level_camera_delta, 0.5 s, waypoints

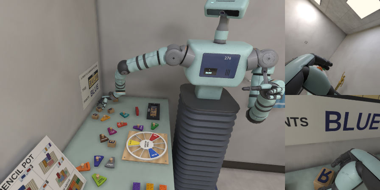R -308 675 1185, -46 76 -47, -72 0 70, 35, tips 13 7 105, 13 72 106, 5 36 62. L 386 230 531, -98 -4 -22, -22 24 94, 81, tips 13 10 103, 18 -89 104, 3 -89 105. Base. Camera 710, 1 43 90, 100 -3 0

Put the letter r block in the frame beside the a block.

R495509494500500500489t500508500i500492500m500500499 B500500500
